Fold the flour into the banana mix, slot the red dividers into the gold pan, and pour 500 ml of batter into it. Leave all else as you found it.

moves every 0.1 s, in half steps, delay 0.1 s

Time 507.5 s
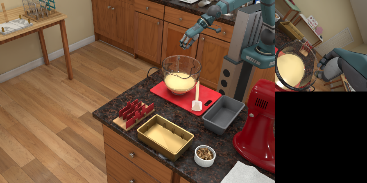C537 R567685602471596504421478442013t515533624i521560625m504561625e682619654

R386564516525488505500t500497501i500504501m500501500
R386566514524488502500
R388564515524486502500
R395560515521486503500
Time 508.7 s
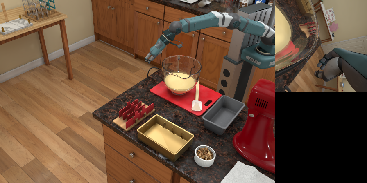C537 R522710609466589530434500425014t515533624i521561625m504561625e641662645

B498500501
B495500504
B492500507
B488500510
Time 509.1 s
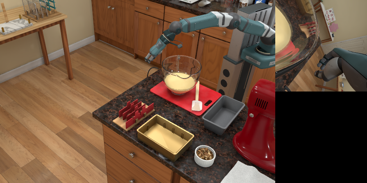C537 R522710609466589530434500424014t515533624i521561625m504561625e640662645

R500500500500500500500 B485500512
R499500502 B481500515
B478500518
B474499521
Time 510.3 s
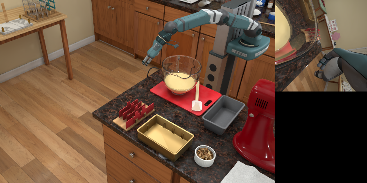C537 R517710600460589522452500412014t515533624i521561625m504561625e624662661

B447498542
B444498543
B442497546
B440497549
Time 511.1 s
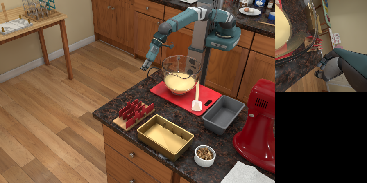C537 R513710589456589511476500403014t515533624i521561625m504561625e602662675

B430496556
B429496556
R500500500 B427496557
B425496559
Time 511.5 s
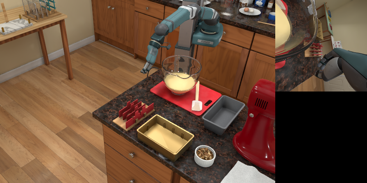C537 R513710580455589502494500400014t515533624i521561625m504561625e582662681

B424495560
B424495562
B423495561
B422495560
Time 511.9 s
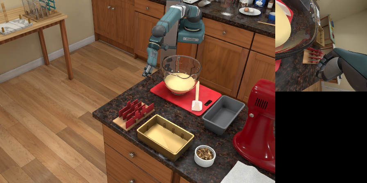C537 R514710572455589495511500401014t515533624i521561625m504561625e569662684

B421495562
B421495562
B421495562
B421495562
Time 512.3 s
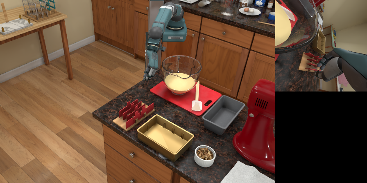C537 R516710563457589486531500405014t515533624i521561625m504561625e544662683

B422495562
B422495562
B422495561
B422495560
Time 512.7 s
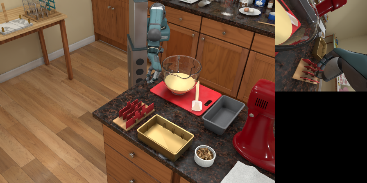C537 R520710556460589479546500411014t515533624i521561625m504561625e530662680

B423495560
B424495559
B425496557
B426496555
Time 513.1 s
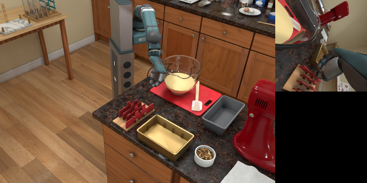C537 R526710550464589472562500421014t515533624i521561625m504561625e513662673

B428496555
B429496555
B431496553
B432497551
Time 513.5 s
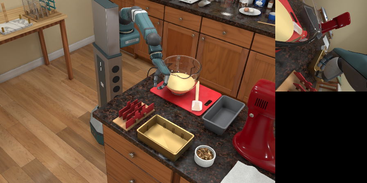C537 R531710544470589466574500433014t515533624i521561625m504561625e497662663

B434497549
B437497548
B439497547
B441498545
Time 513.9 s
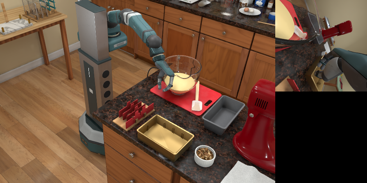C537 R537710540476589462584500446014t515533624i521561625m504561625e485662652

B443498543
R498500499 B446498542
B448498540
B451498538
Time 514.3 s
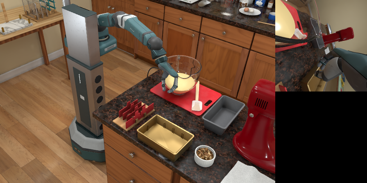C537 R542710537481589459590500457014t515533624i521561625m504561625e476662641

B454499535
B457499532
B460499531
B463499530
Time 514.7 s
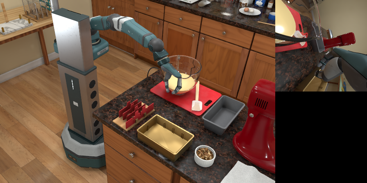C537 R547710535485589457595500467014t515533624i521561625m504561625e469662631

R500500500 B466499527
B469499524
B472499521
B475500518
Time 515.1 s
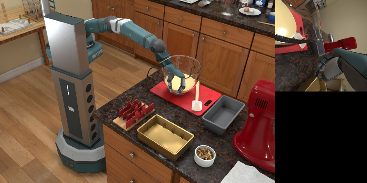C537 R551710534489589456597500476014t515533624i521561625m504561625e466662624

R500500500 B479500515
B483500514
B486500513
B489500510
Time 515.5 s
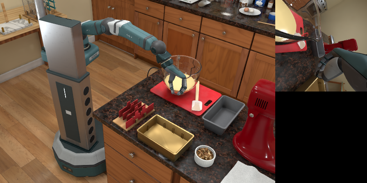C537 R553710533491589456598500480014t515533624i521561625m504561625e463662618

B493500507
hold
hold
hold
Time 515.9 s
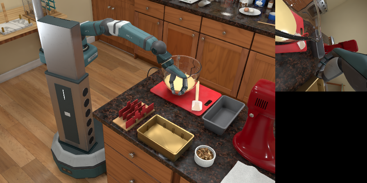C537 R554710532492589455598500482014t515533624i521561625m504561625e462662617

hold
hold
B501500499
B508500491
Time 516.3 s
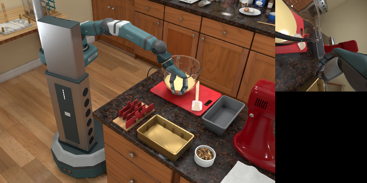C537 R554710533492589455598500482014t515533624i521561625m504561625e463662617

B520500477
R499498502 B534499463
B546498452
R500500500 B556497443
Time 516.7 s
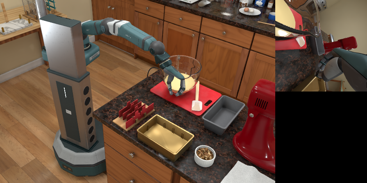C537 R549710530489589456597500476014t515533624i521561625m504561625e463662620

B561497436
R500500500 B564496433
B563496433
B559497437
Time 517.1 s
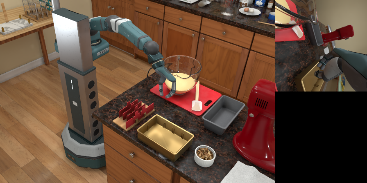C537 R536710526481589459591500458014t515533624i521561625m504561625e468662629

B550498447
B540498456
B528499469
R498500499 B514500485
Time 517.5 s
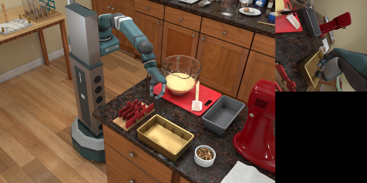C537 R524710524474589462583500444014t515533624i521561625m504561625e474662637

R503500502
hold
hold
hold
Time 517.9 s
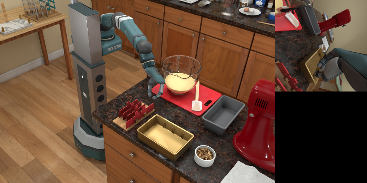C537 R523710524474589463582500442014t515533624i521561625m504561625e475662639

R500500500
hold
hold
hold
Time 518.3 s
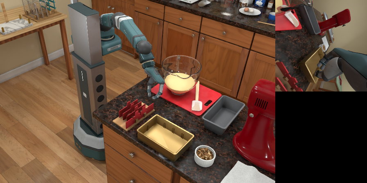C537 R522710524474589463582500442014t515533624i521561625m504561625e475662639

R491508500501502498500
R479518500503504499500
R465532501504508497500
R455542502505512496500
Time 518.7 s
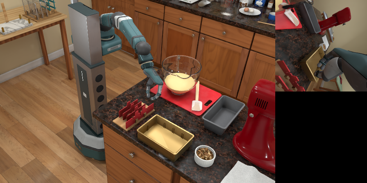C537 R520712524473590464581500441014t515533624i521561625m504561625e474661639

R460538503505510496500
R472526500504506497500
R486514501
R495506502500502500500
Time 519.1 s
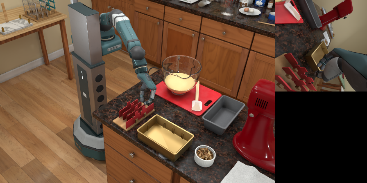C537 R513720525473591469576500435014t515533624i521561625m504561625e471658639

hold
R500498500500500500500
hold
R500502500
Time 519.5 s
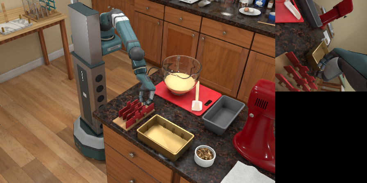C537 R512720525473591469576500435014t515533624i521561625m504561625e471658639

R497514501
R496526503501502498500
R494540503
R493546505501504498500
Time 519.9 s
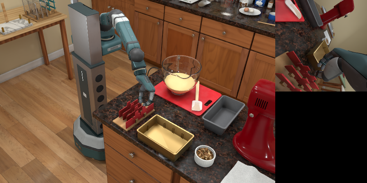C537 R512723525473591469576500435014t515533624i521561625m504561625e471658639

R495544504
R499538502
R500534500
R500530500
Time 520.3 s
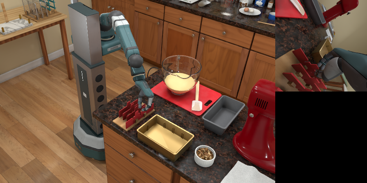C537 R511732526474592470574500433014t515533624i521561625m504561625e471660638

R500528500
R502524501
R502514501
hold
